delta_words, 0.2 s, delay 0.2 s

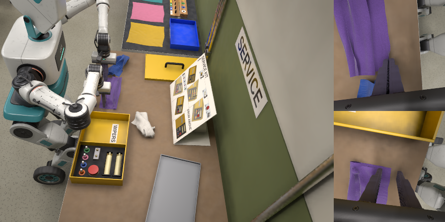R -219 1117 928, 1 100 7, -100 1 -2, 35. L -219 1117 1136, 0 100 -6, -100 0 -2, 2. Base. Camera 1131, 10 77 63, 99 -13 0

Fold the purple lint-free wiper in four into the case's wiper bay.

R right 1 down 2 tipaway 0 open 35 L left 1 down 3 tipaway 0 close 2 B500500500
